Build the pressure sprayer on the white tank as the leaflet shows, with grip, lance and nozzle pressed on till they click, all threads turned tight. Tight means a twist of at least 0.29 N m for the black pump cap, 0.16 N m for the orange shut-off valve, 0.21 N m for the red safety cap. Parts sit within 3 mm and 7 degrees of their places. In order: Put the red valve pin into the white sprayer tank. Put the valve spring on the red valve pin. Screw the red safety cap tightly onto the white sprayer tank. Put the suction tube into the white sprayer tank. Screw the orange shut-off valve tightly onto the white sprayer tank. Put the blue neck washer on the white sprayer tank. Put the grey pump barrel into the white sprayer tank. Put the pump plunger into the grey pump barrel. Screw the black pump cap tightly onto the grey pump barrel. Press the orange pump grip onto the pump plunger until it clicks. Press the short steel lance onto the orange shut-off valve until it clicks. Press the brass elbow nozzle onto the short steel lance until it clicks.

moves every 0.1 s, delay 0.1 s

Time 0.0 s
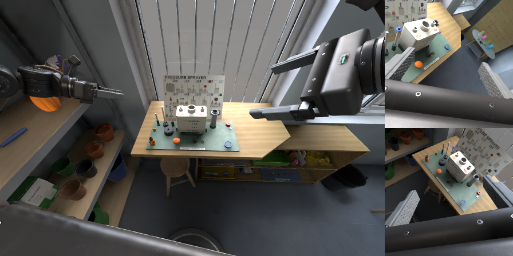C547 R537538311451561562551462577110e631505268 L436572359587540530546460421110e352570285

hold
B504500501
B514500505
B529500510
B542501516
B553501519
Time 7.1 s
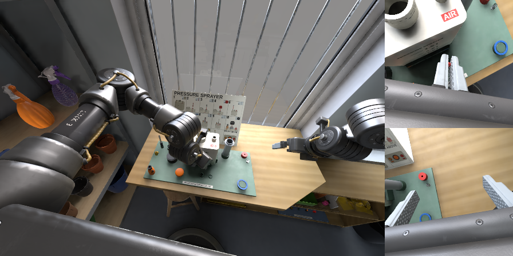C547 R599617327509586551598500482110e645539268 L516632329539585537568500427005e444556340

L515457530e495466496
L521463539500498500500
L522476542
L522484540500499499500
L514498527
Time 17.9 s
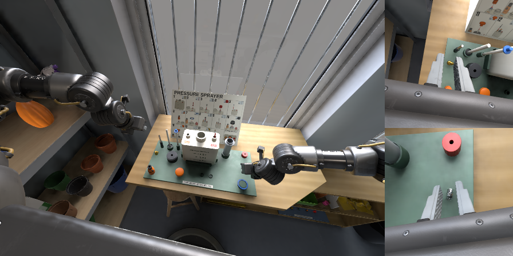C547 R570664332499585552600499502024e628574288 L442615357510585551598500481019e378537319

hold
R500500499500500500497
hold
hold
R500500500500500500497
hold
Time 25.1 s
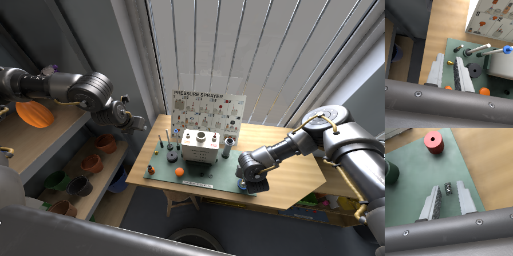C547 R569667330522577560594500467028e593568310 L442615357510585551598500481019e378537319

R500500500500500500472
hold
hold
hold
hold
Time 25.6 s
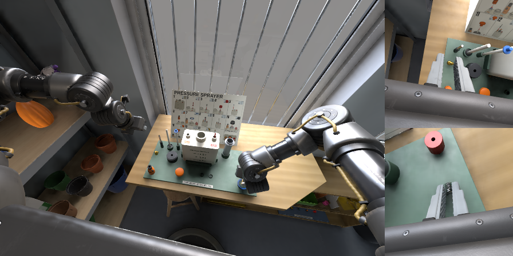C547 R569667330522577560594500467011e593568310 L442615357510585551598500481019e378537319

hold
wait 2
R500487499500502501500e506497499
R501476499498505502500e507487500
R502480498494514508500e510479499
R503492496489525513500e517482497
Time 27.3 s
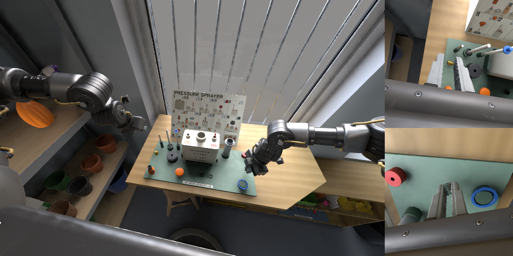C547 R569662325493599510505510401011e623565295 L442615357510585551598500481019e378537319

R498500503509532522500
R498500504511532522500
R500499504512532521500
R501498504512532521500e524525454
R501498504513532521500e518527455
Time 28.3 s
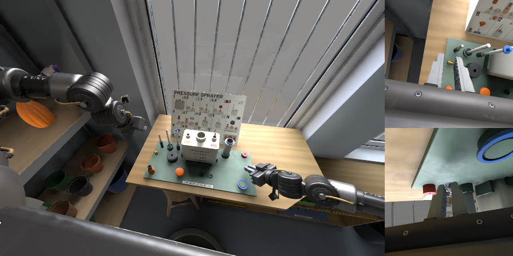C547 R569661329469567567410502457011e645589255 L442615357510585551598500481019e378537319

R499512500
hold
R499501499500500500500
R500500499
hold
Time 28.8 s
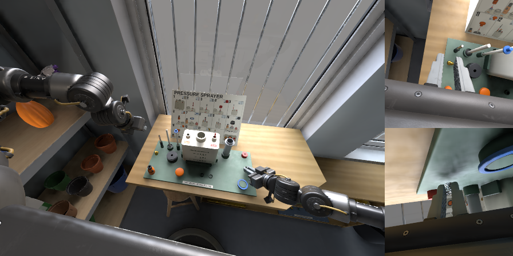C547 R570665329471564571407500462011e644594252 L442615357510585551598500481019e378537319

hold
R499502500
R499503501
R499503500
R500503500
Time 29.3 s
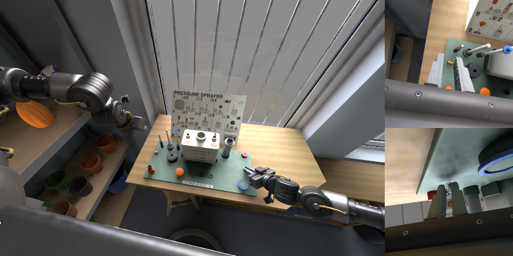C547 R570666329471564571407500463011e643594252 L442615357510585551598500481019e378537319

R500503500
R500503500
R500503500
R500500500
hold
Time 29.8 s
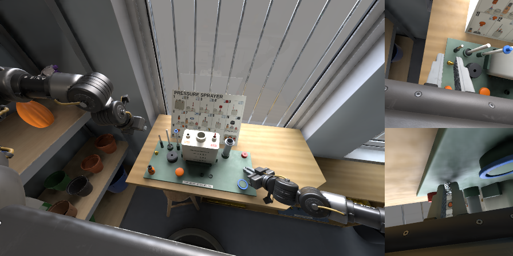C547 R570666330471564571407500463011e643595252 L442615357510585551598500481019e378537320

hold
hold
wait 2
R500500500500500500516
hold
hold
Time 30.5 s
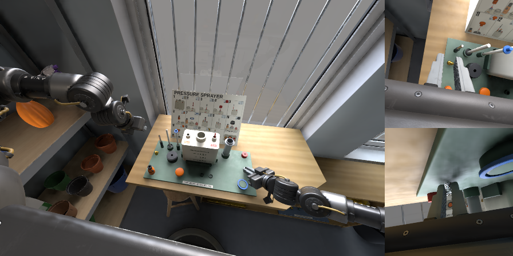C547 R570666329471564571407500462011e643595252 L442615357510585551598500481019e378537319

hold
hold
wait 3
R504490489
R508481480499497499497
R506481479496486493500
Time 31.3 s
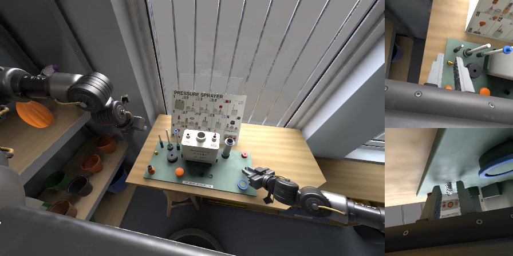C547 R570665328471564571407500462027e644594251 L442615357510586551598500481019e378537319

R501488485493474487500
R498495491491466482500
R498499495489463481500e495468538
R498500497489463480500e489469546
R499500497489464480500
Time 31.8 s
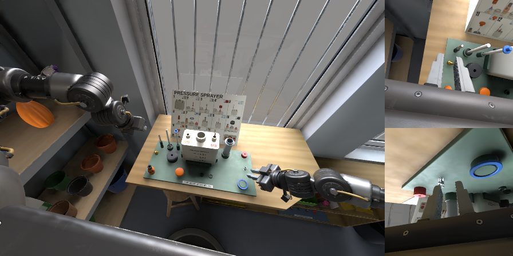C547 R571660321461578548433512427024e648580257 L442615357510585551598500481019e378537319

R499500496490463480500
R500499497491463480500
R501499498494463479500
R501498500497463479500e465478546
R501497501501462480500
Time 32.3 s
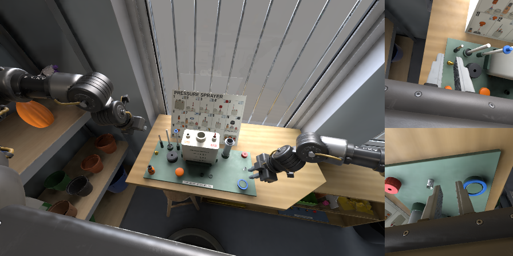C547 R570660319472595513494512401024e637568280 L442615357510585551598500481019e378537319

R501497503505463481500
R501497504510463482500
R501496505513463483500
R500496506515464484500e484492514
R499496506516465486500e489496508
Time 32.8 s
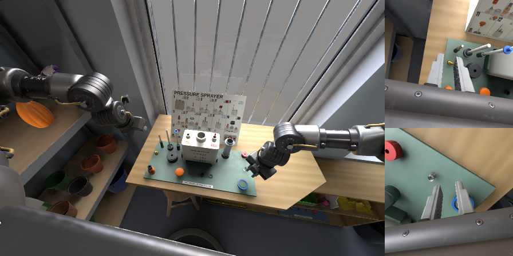C547 R571658321497599514560513421024e624561294 L442615357510585551598500481019e378537319

R498496507517464487500e495499503
R498496506517464487500e500504498
R497496506516467487500
R497496505514471489500
R498497504510478492500
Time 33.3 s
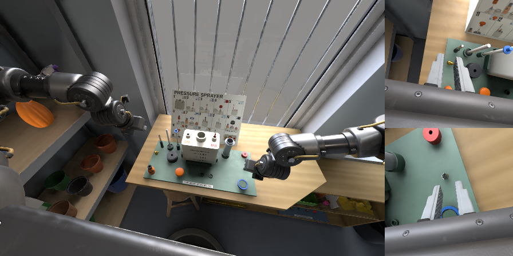C547 R570656324503590543596508475024e622561296 L442615357510585551598500481019e378537319

R499498502507484494500
R499498501504491497500
R500499500502497499500
R500500500
hold
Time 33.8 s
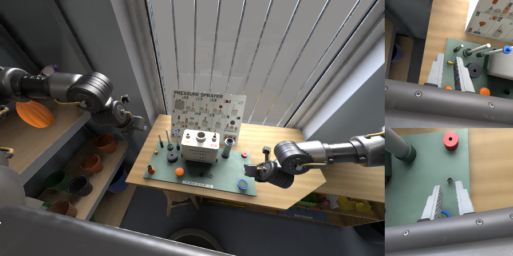C547 R569655326500585553600501500024e626564292 L442615357510585551598500481019e378537319

hold
R500506505
R500513510499499500500
R500517513
R500517512500500500500
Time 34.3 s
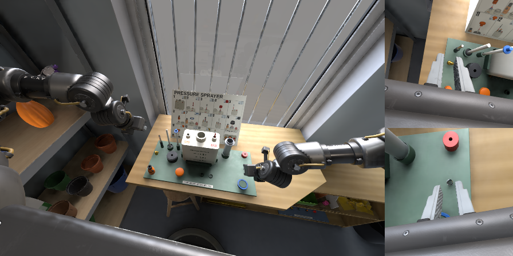C547 R569658327500585552600500500024e627566291 L442615357510585551598500481019e378537319

R499515510
R499511507
R500505504
R500502501
hold
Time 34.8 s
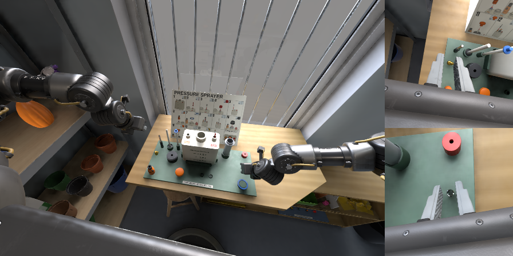C547 R569664332500585552600500500024e626571291 L442615357510585551598500481019e378537319

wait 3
R500500499500500500497
hold
hold
R500500500500500500497
hold
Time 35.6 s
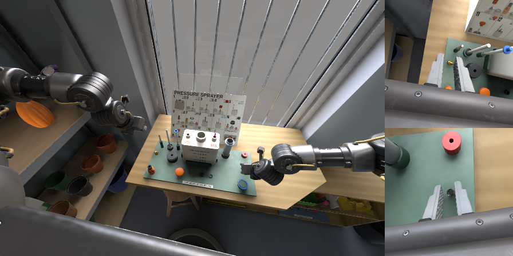C547 R569664332500585552600500500021e626571291 L442615357510585551598500481019e378537319

R500500500500500500497
hold
R500500500500500500497
hold
R500500500500500500497
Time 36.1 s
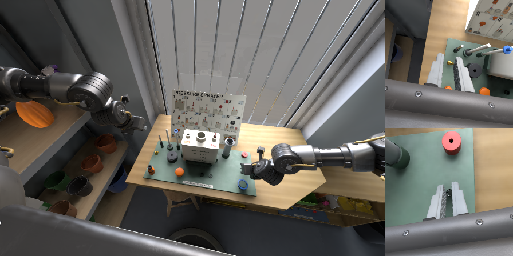C547 R569664332500585552600500500012e626571291 L442615357510585551598500481019e378537319

hold
hold
R500497500
R500486500e498487504
R498473501e497475509
R490462505500498500500
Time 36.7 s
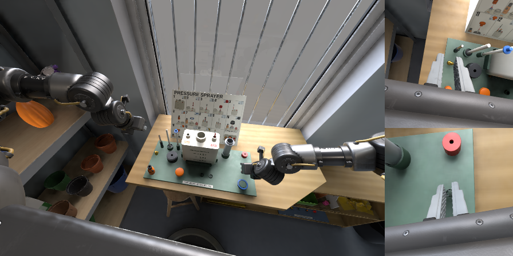C547 R569662332500585552600500500012e626570291 L442615357510585551598500481019e378537319

R481457509500497500500
R475456511500496499500
R472456512500495499500
R471456513500495500500
R471456513499496500500
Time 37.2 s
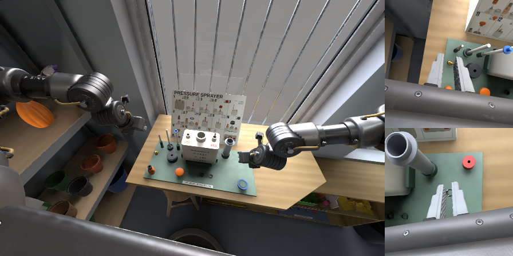C547 R560642336497585553600500505012e618553299 L442615357510585551598500481019e378537319

R471456513499496500500e474459511
R471456513500495500500
R471457513500495500500
R471457513500495499500
R468461514500495500500
